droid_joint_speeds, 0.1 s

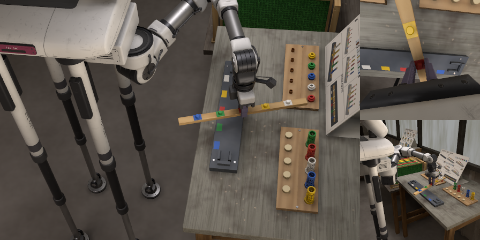R joints -60 108 80 129 70 86 -89, 592 -52 980, 0 -1 -100, 32 -95 0, 23. Torso joints 620. Base. Camera 683 -1177 2352, -16 60 -78, 98 18 -7

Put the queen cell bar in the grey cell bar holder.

[-0.24, 0.07, 0.05, 0.15, -0.07, -0.10, -1.10, 0.88, 0.030, 0.000, 0.000, 0.00]
